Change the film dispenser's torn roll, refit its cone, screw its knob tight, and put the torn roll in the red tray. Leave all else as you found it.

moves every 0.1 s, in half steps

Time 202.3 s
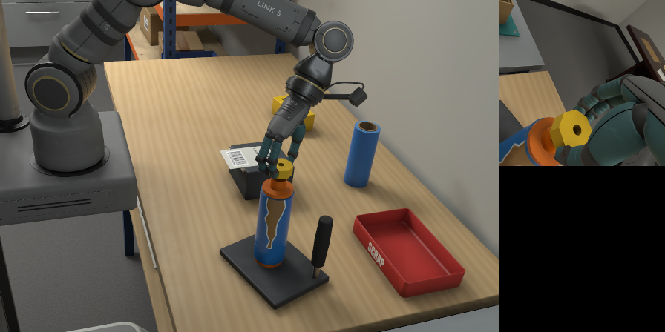C532 R522619446500600500437500422032t513517604i520562605m505562605e461552479

R502498499500352500500t503534487i498481495
R502498499500350500500t503530489i499483496m500483494
R503498501500350500500t503525492i499487497m501487496
R503498501500354500500t502519495i499490498m501490497
R502500504500358500500t501512498i499494499m501493499
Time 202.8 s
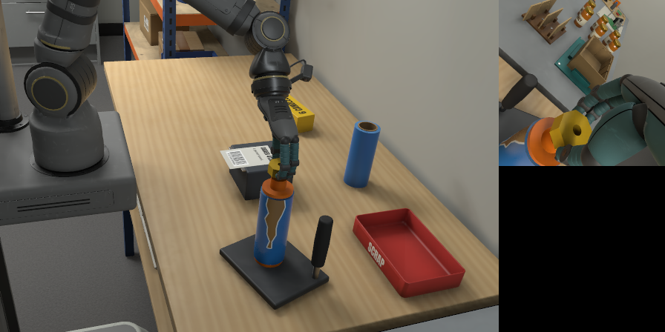C532 R522619445499600501535501407032t513517604i520562605m505561605e439542480

R502500504499376498500t501508499i499495500m501495499
R502500504499396498500t500506499i500496499m501495499
R502500504499410498500t500504499m501495499
R503500501500418500500t500505499i500494499m500494498
R503500501500418500500t501511498i499491499m500491498
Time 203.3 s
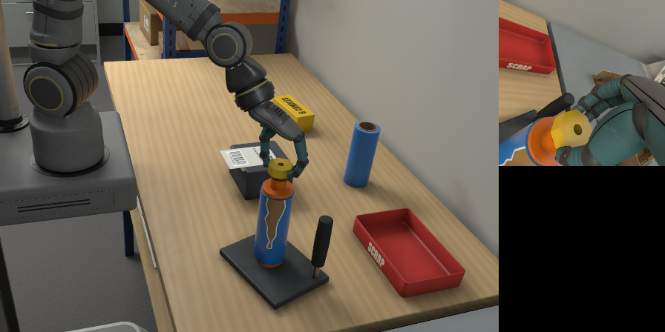C532 R522619445499600500590501456034t512517604i520564605m505563606e430540479

R503500501500418500500t502520495i498488498m500487496
R503500503502416499500t503529490i498483496m500483494
R502500504502402499500t503527491
R502500506504382498500t503525492i499484496m500484495
R504500505504362498500t503523494i498485497m500486496
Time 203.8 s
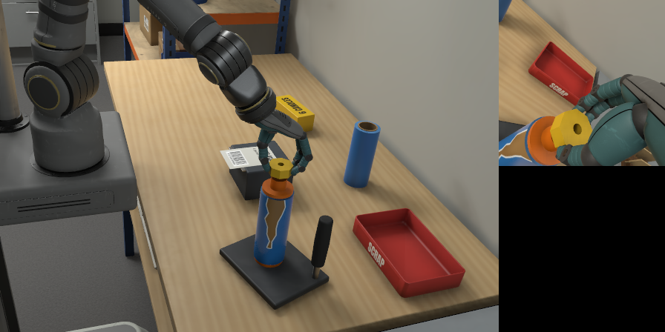C532 R522619445499600498598501518032t512518604i520563605m505562605e436541476

R502500506504352500500t503520495i498488498m500487497e591538433
R502500506503350501500t503516496i498490498m500490497
R500500504503350501500t502512498i499493499m500493498
R500500504503350501500t502509498i500495499m500495498
R499500503503350501500t501507499i500496499m500496499
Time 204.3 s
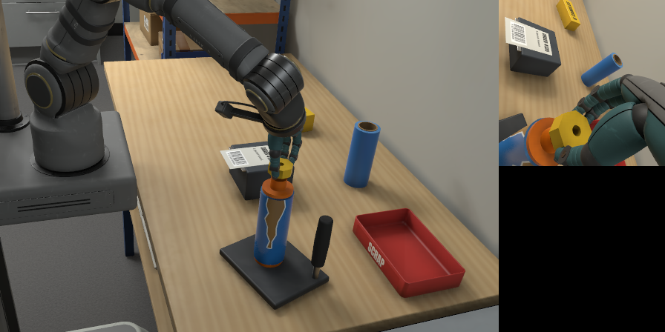C532 R523619445500600498535501594033t513516605i520562605m505561605e454551463

R499500503503360503500
R498500501503378501500t501510498
R498500501501408502500t500505500i500498500m500498500
R498500501501436502500t499500500i500500501m500501500
R498500501501464502500t500499500i500501500
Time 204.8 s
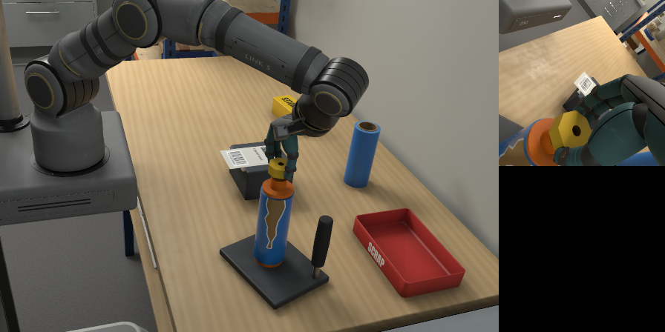C532 R522619446500600500457500590035t513514605i520562605m505562606e467563458

Rt500498500i500502500m500502500
R500500500500494500500t500498500i500503500m500502500
Rt500496500i500504500m500504500
Rt500495500i500505500m500508500
Rt500497500m501506500
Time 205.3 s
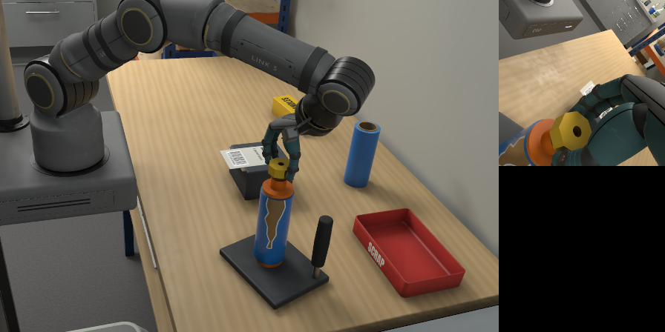C532 R522619446500600500450500587044t513510605i520567606m505566606e468565458

Ri500503500
R500500500500502500500
R500498500500510500500
R500498500500526500500
R500498500500552500500
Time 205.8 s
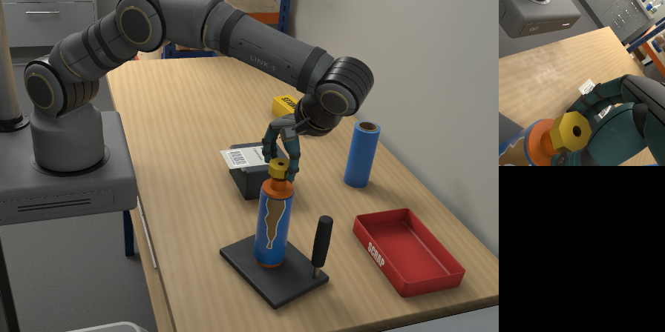C532 R522619446500600500454500589048t512509605i520569606m506570606e468564458

R500498500500580500500
R500498500500610500500
R500498500500630500500
R500498500500642500500
R500498500500646500500
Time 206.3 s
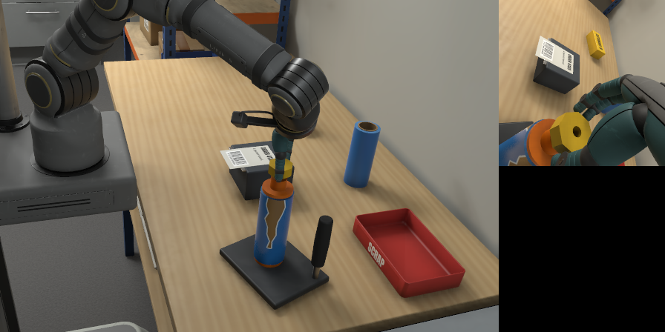C532 R522619446500600500526501597048t512509605i520570606m506570606e456553461

R500498500499648498500
R500500500499650498500
R498500501499650498500
R497500499500644500500
R500500500500624500500
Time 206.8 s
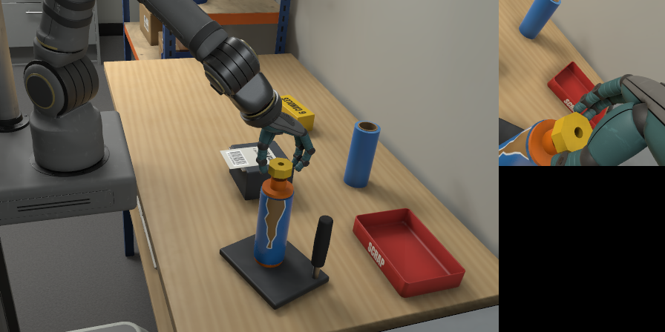C532 R522619446499600500596501526048t512509605i520570606m506570606e437542474

R502498499499604498500
R504498500499590498500
R503498501499584498500
R503498501501582497500
R504498500499582498500
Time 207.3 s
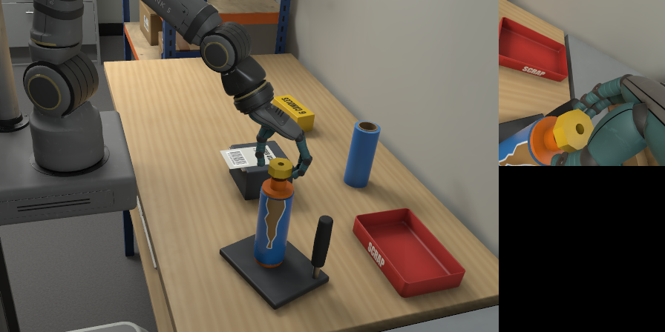C532 R522619446498600500592502461048t512509605i520570606m506570606e430540479

R504498500499586498500
R504498498497606499500
R505496496497626497500
R505496496495642498500
R505496496495648498500
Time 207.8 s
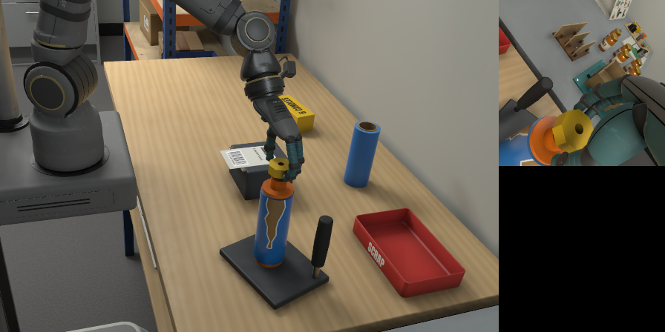C532 R522619446499600501541501409048t512509605i520570606m506570606e438541480

R501498497497650499500
R500500500497650499500
R500502500498650501500
R500502500498646501500
R500500500501634502500
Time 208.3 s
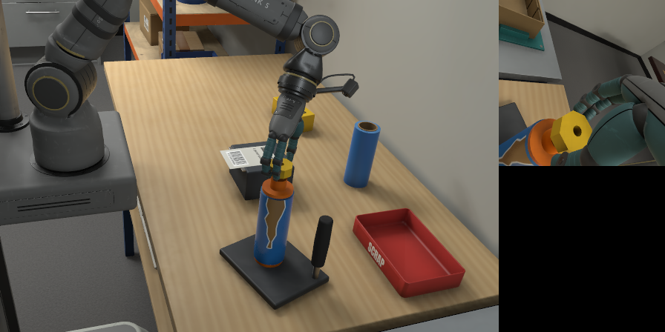C532 R522619445501600500441500419048t512509605i520570606m506570606e460552479

R499500503501614502500t500503500i500498500m500497500
R498500501501584502500t500506500i500495500m500495500
R500500500500554500500m500495500
R500498500500520500500i500495500m500494500
R500498500500492500500t500504500i500495500m500494500
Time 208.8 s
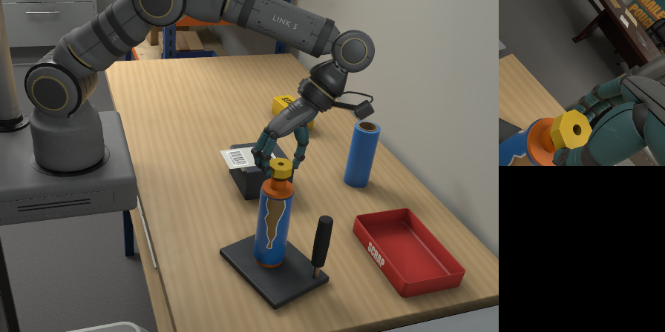C532 R522619446500600500407500464038t513514605i520565606m506565606e471561476

R500498500500458500500t500501500i500498500m500498500e476478506
R500500500500428500500t501514497i499493499m499494498
R502500499500396500500t502528492i499487497m499488496
R502498499500372500500t503535486i498482495m499483493
R502498499500358500500t503532488m500485494
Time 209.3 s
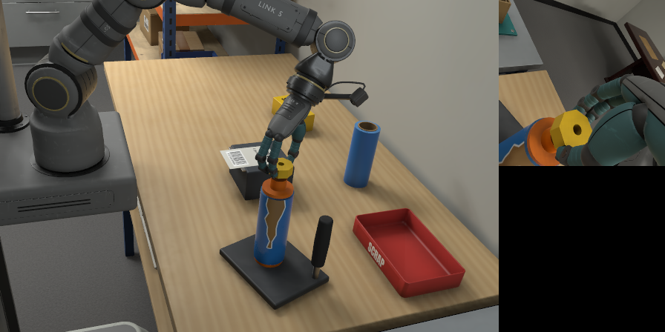C532 R522619446500600500436500423032t512518604i520562605m504562605e462553478

R502498499500352500500t504531489i498482495m500484494
R502498499500352500500t504529490i498483496m501484495
R502498499500352500500t503524493i499487497m501488496
R503500501500352500500t503518496i499490498m501491498
R502500504500356500500t502512498i499493499m500494499
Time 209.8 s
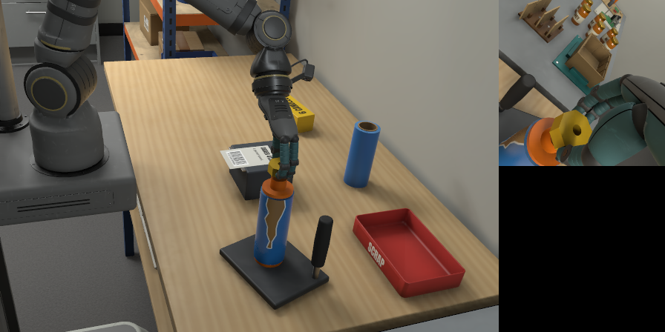C532 R522619445499600501533501406032t512517604i520562605m505562605e439542480

R502500504499374498500t501508498i499495499m500496499
R502500504499392498500t501506499i499495499m501497499
R503500503499408498500t500504499i500495499
R503500501500414500500t501509499i499492499m501493499
R503500501500418500500t502517496i499487498m500488497
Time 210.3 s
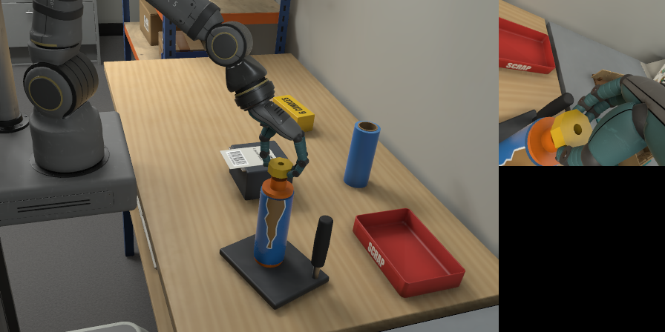C532 R522619445499600500590501456034t512517604i520564605m505564605e430540479

R503500503500418500500t503528491i498482496m500483495
R503500503502416499500
R502500506502402499500t503525492i498484496m500486495
R502500506504380498500t503521494i498487497m500488496
R502500506504362498500t503517496i499489498m500490497
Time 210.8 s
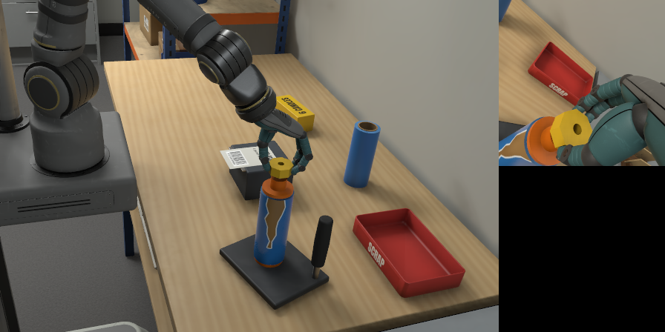C532 R522619445499600498598501518032t512518604i520563605m505563605e435541476

R502500506504352498500t502513497i499491498m500492498
R502500506503350501500t502510498i499492499m500493498e595550428
R502500504503348501500t502508499i499494499m500495499
R500500504503350501500
R499500503503350501500t503513498i499494499m500495499
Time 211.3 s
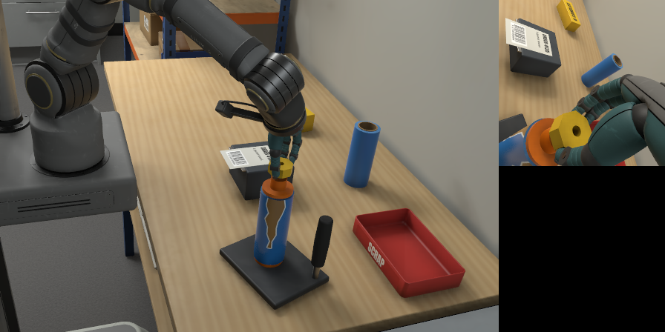C532 R523619445500600499535501594034t512515605i520562605m505561605e454551463

R498500501503362501500t502516496i499492498m500494498
R498500501501378502500t502516497i499493499
R498500501501408502500t501507499i500497499m500497499
R498500501501436502500t500499500i501500500m500501500
R498500501501464502500t500498500i500501500
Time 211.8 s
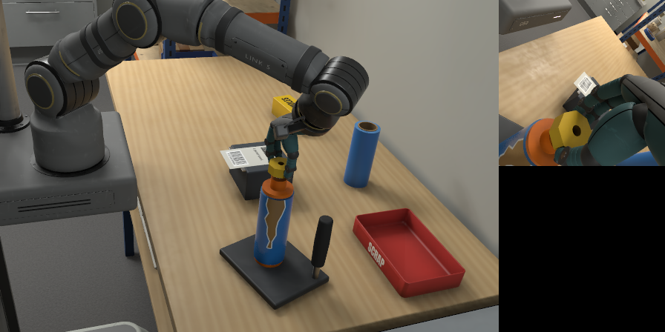C532 R522618446500600500457500590034t513515605i520562605m504561605e467564458

Rt500498500i500502500m500502500
Rt500498500i500503500m500503500
R500500500500498500500t500496500i500504500m500504500
Rt500495500i500506500m501508500
Rt500496500m501505500
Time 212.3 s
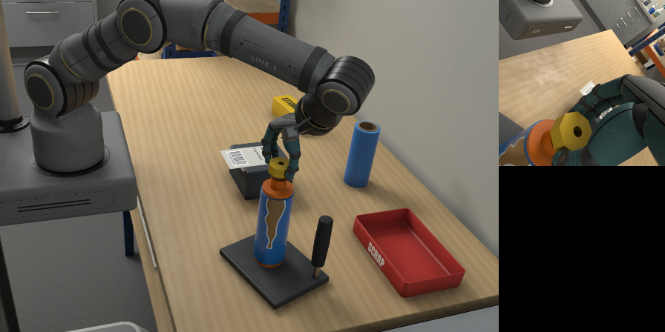C532 R522619446500600500450500587044t512510605i520567605m504567605e468565458

Rt500498500i500503500
R500498500500502500500
R500498500500510500500
R500496500500524500500
R500498500500550500500
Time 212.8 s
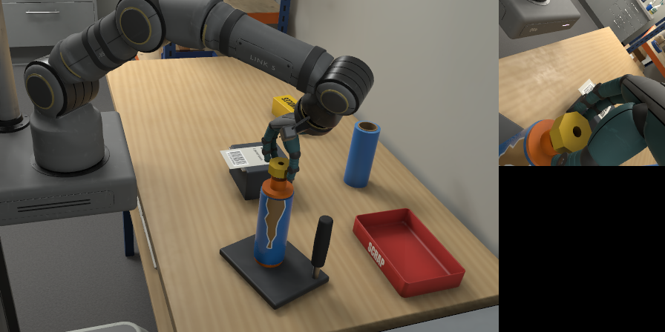C532 R522618445500600500454500589049t512509605i520570605m505570605e468564458

R501498502500576500500
R500498500500602500500
R500498500500622500500
R500498500500634500500
R500498500500640500500
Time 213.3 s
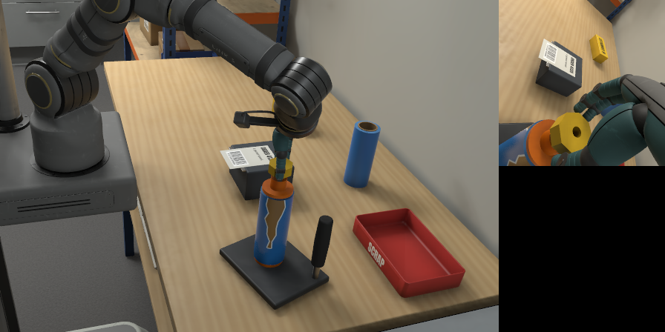C532 R522618446500600500521500598049t512509605i520570605m505570605e456553461

R500498500499640498500
R500500500499640498500
R500500500500640500500
R500500500500636500500
R500500500500624500500
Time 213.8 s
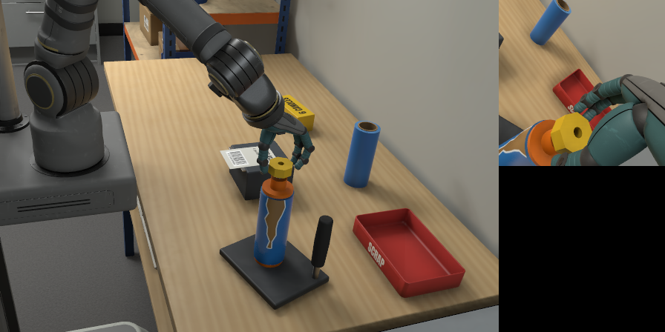C532 R522618446499600500593501536049t512509605i520570605m505570605e439542473

R499500498499612498500
R502500499499602498500
R503498501499594498500
R505496502499588498500
R504498500499586498500
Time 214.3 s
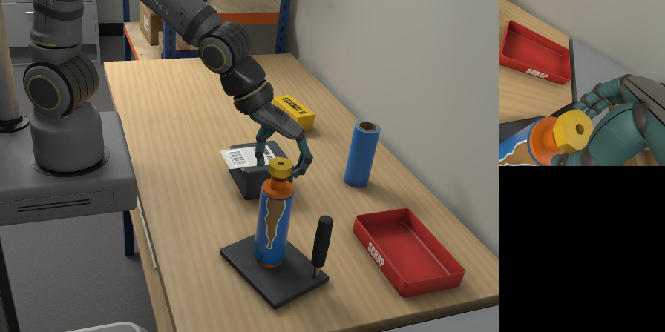C532 R522619446498600500594502466049t512509605i520570605m505570605e430540479

R504498500499590498500
R503498497498598496500
R505496496497610497500
R505496496497624497500
R505496496497634499500
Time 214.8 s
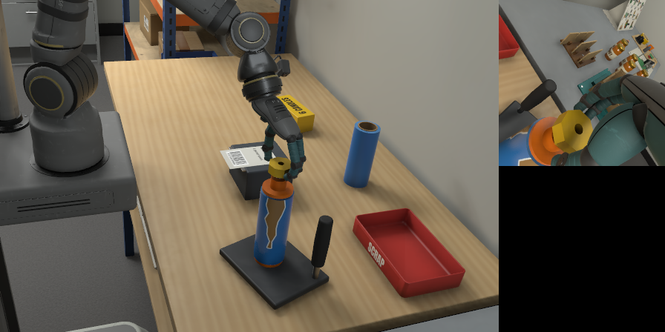C532 R522618446499600501550501413049t512509605i520570605m505570605e436541480

R503498497497638499500
R502500499497640499500
R500500500498640501500
R498500501498640501500
R498500501499640503500
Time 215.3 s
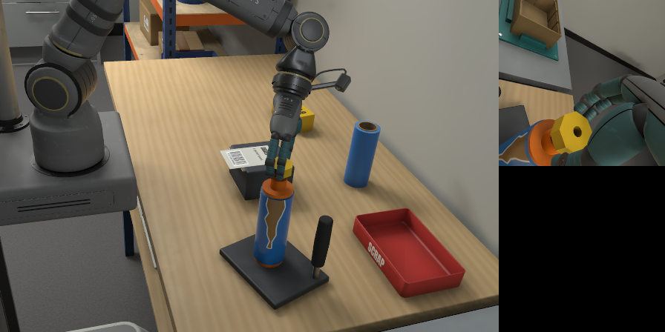C532 R522618445501600500456501410049t512509605i520570605m505570605e456549479

R499500503499634503500
R501500502501620502500
R500500500500596500500t501506500i500495500m500495500
R500500500500568500500
Ri500495500m500495500
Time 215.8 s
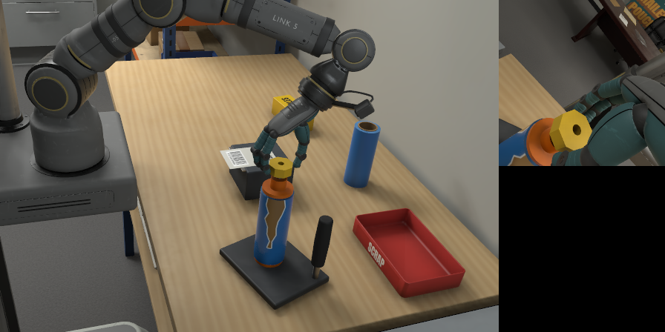C532 R522618446500600500405500468042t513512605i520566605m505566605e471562475

R500498500500508500500t500505500i500495500m500495500
R500498500500480500500i500495500m500495500
R500498500500450500500t500499500i500499500m500495500
R500500500500422500500t500504499i500498499m500499499
R502500499500396500500t500509498i499496499m500497498e439442520
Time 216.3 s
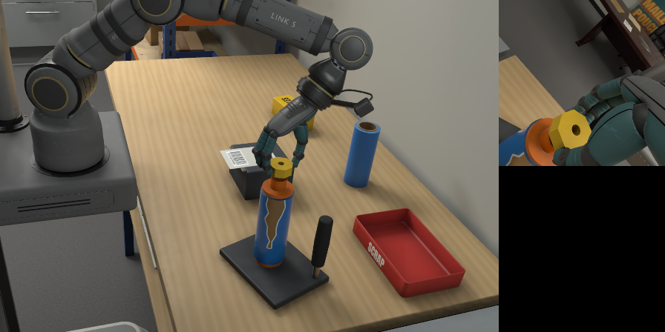C532 R522618446500600500411500454036t513514605i520564605m505562606e469559477

R502500499500378500500t501514497i499493499m500495498
R502498499500370500500t500508499i500496500m500496499
R502498499498366501500t501507499
R502498499498366501500
R502498499500364500500i499496499
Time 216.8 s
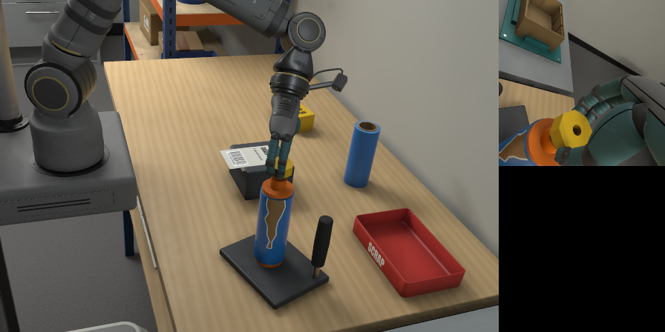C532 R522618446500600500479500402034t512516604i520563605m505562605e451546480

R503498501500364500500
R503500501500366500500
R503500503500370500500
R502500504502378499500
R503500503502392499500
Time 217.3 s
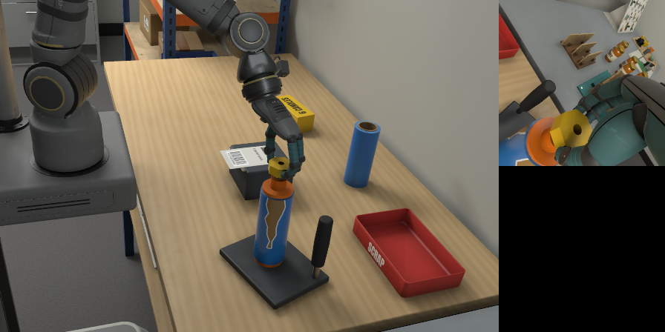C532 R522618445499600501565501424034t513517604i520564605m505563605e433541480

R503500503499404498500t501508499i500494499m501495499
R503500501499414498500t501509498i500492499m501493498
R503500501499416498500t502510498
R503500501500416500500
R503498503502412499500
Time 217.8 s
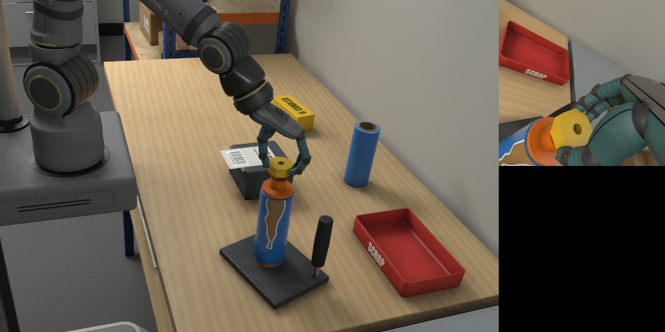C532 R522618445499600499597501478033t512517604i520563605m505563605e431540479

R503498503502400499500
R504498505504386498500
R504498505504382498500
R504500505504392498500
R502500504502416499500
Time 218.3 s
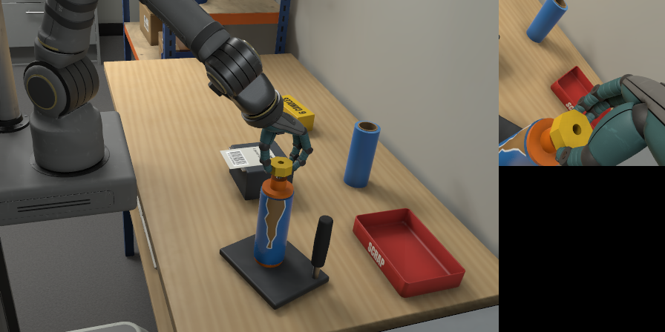C532 R522618445500600499587501549033t512516604i520562605m505562604e441543472

R501500502502442499500
R499500503502468499500
Rt503512498i499495499m500495499
hold
hold
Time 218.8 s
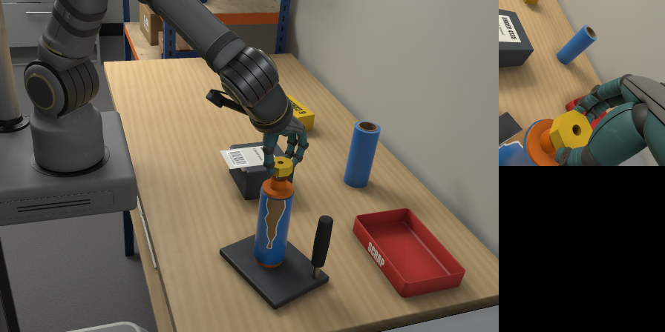C532 R522618445501600500571500570034t512516604i520562605m505562605e446546469

hold
R501500502
R503496501
R504494498
R504490498
R502490499t503510498m500496499
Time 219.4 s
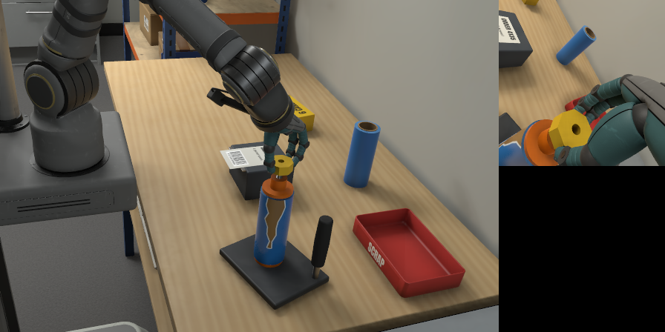C532 R523617445500600500572500570034t514516604i520563605m505562605e446546469

R502488499498500501500t502508499i499496499m500497500
R502488499
R503488501t500508499
R501488502
hold
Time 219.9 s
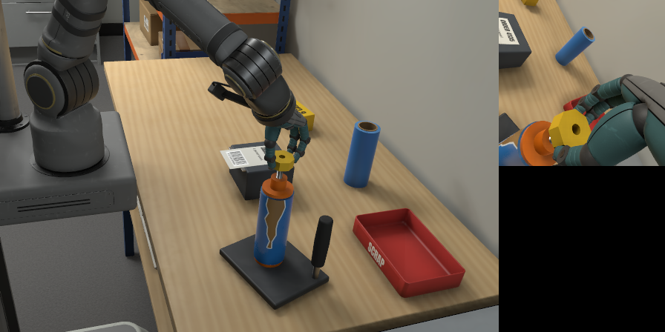C532 R523615445500600499571500570034t514516604i520563605m505562605e446546469

hold
hold
hold
R506484504500502500500
R512470512500506500500t499508499
R526470530500514500500
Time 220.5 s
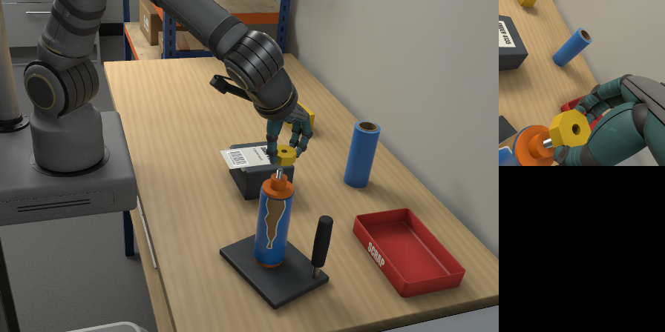C532 R524612446500600500573500569034t514516604i520563605m505562605e445545469

R539486544500524500500
R549522557500534500500
R556554563500542500500
R557576567502546499500
R557586567500546500500t500510499i500495500m500496499
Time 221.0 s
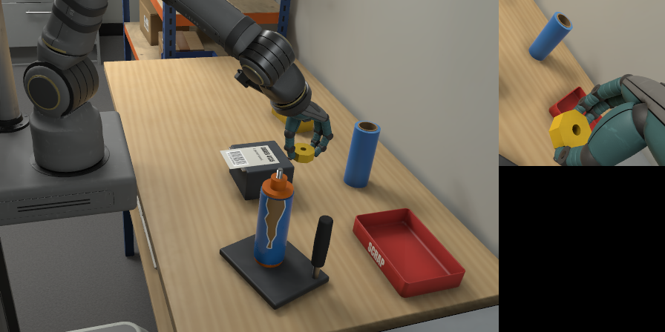C532 R534619458500600500588500548034t513516604i520563605m505562605e446545473

R555592566500546500500t500511498i500494499m500495498
R555594566499546498500t500512498
R556594565499548498500t500514497i499492499m500493498
R556594565499548498500
R557594567499548498500
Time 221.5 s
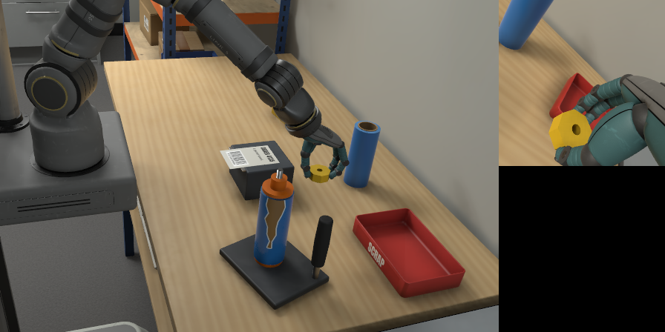C532 R545638471499600500599501517033t512516604i520562605m505561605e454548477

R556594565499548498500
R555594566499546498500
R552592560500544500500
R543584549499534498500
R533574536499526498500
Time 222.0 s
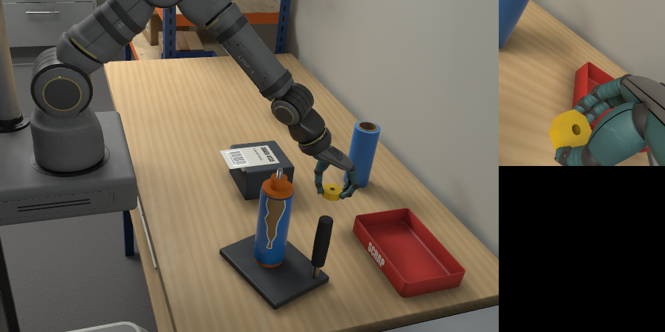C532 R555656483499600500599501488033t512516604i520562605m505561605e468559492

R519568520499516498500
R509562511t501511498i499493499m500494499
R504556505t501509498i499494499m500495499
R501546502500502500500t501507499i499495499m500496499
R500532500t500503500i500499500m500499500
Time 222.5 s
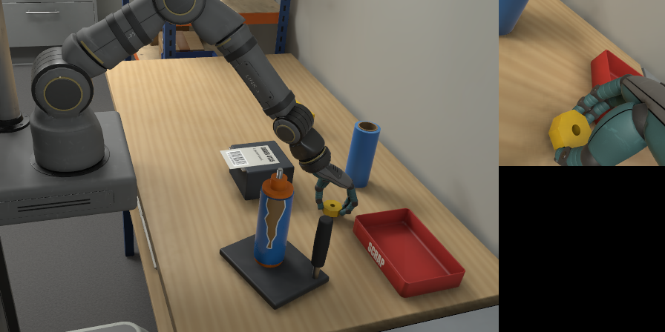C532 R557668485500600500598500482034t513516604i520562605m505561605e474567496

Rt500501500i500501500m500501500
R500506500t500499500i500502500m500502500
Rt500499500i500502500m500502500
Rt500498500i500503500m500503500
Rt500495500i500505500m500506500
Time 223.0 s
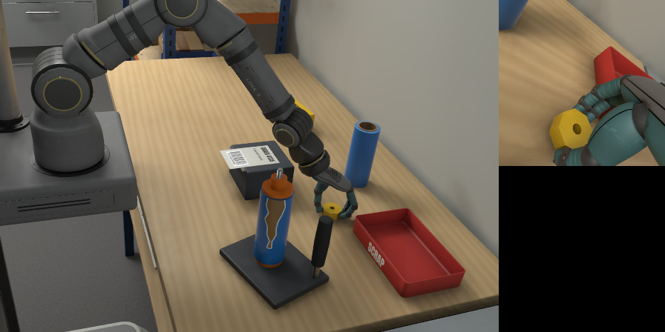C532 R557670485500600500598500482039t512514604i520566605m505565605e475568496

Rt500491500i500509500m500509500
Rm500508500
hold
hold
R500476500
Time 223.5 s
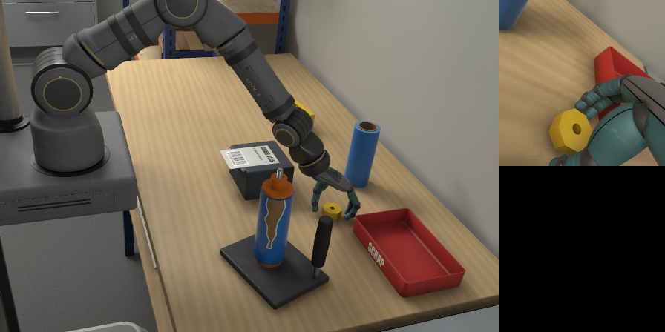C532 R557670485500600500598500482056t512505604i521574605m505573605e475568496

R499452498499504498500
R491430493503512492500
R480422485507522486500
R473424477511530480500
R468432472512536477500
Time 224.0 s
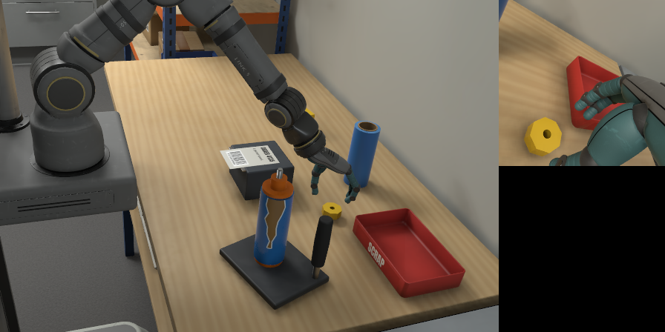C532 R554656483508600504595493470056t512505604i521574605m505573605e468560498

R467440473511538476500
R464444472511540476500
R465444474513540475500
R464446472513542475500
R466446471513542475500
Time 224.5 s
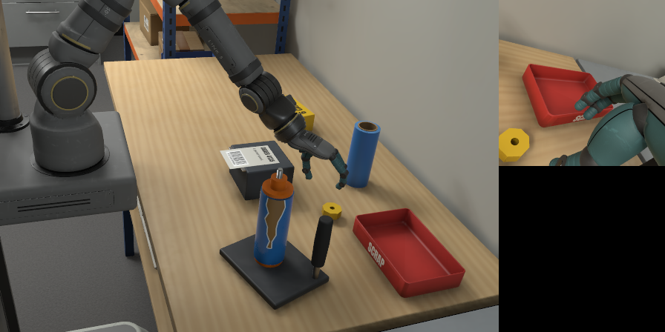C532 R548644478528596507580481444056t512505604i521574605m505573605e457552497

R466446471513540475500
R467446473513540475500
R467446473513540475500
R465446474511540476500
R465446474511540476500
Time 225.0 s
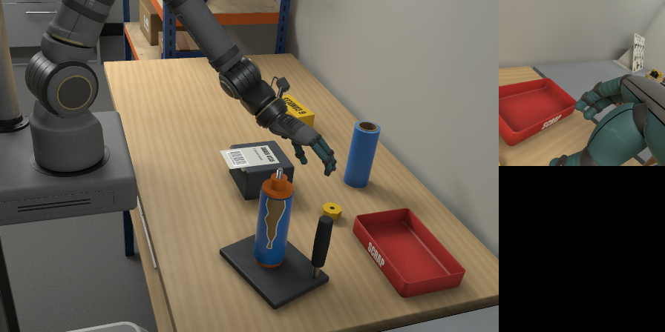C532 R541633472546588505557475422056t512505604i521574605m505573605e447546496

R464446472512542477500
R463448470513544479500
R460450467514544483500
R457452466515546489500
R454454463517546493500
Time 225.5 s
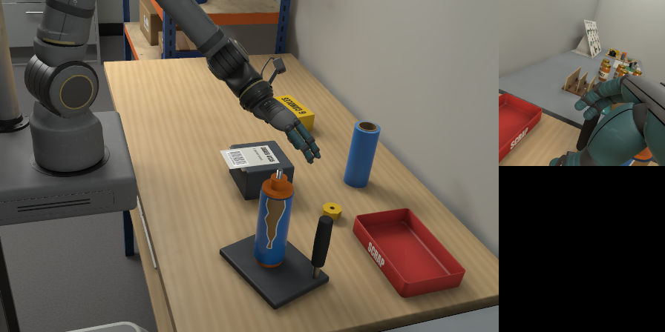C532 R533622466558582497527477406056t512505604i521574605m505573605e437542489

R452456460516546497500
R449458459518546501500
R449460457519546505500
R449462457519546505500
R449464459518544507500
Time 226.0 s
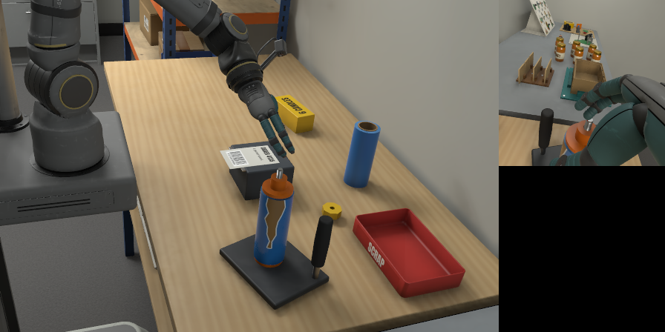C532 R523613457555583490496490401056t512505604i521574605m505573605e429540481

R454464459518542505500
R458468464516538506500
R468474470512530503500
R476482480508522503500
R488488488505514502500
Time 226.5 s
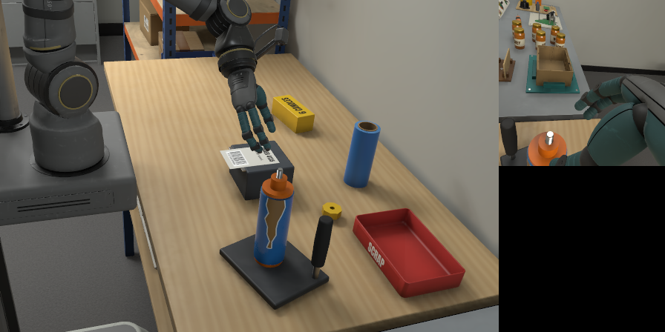C532 R515608451550585486474499404056t512505604i521574605m505573605e424540476

R495494493
hold
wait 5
R504500498
hold
hold
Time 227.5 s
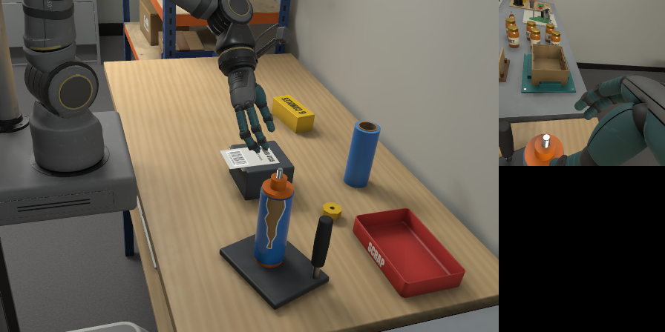C532 R515607450549586485471500404056t512505604i521574605m505573605e424540476

hold
R507518495t500503500i499497500m500497500
R513536490t500506500i499495500m500495500
R520558485
R525568483t500502500i500499500m500499500
R525568483t501506500i500497500m500497500
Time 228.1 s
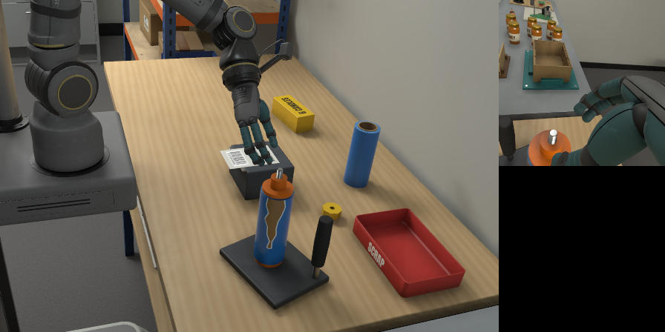C532 R517615448549586485471500404047t512510605i520569605m505569605e430540481

R526560484t500504500i500495500m500496500
R523548488t500504500m500495500
R520538491t500504500i500495500m500495500
R514524496t500504500i500495500m500495500
Rt500504500i500495500m500495500
